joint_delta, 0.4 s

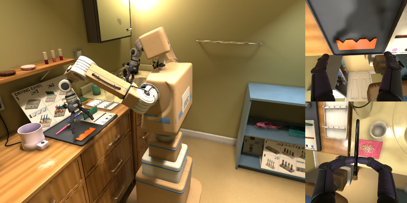R joints 138 50 -111 117 -71 27 -109, 390 -257 148, 18 25 -95, 4 -97 -25, 3, tips 0 -10 130, 0 10 130. L joints 128 16 -140 79 -72 54 -132, 402 283 73, -31 0 -95, -1 -100 0, 126, tips 0 80 144, 0 -79 144. Torso joints 380. Base. Camera -317 1038 640, 34 -85 -41, -93 -36 -1

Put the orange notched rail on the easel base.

R500500500500500500500497t500508495i500488492 L473515515516518464526500t500498500i500500500
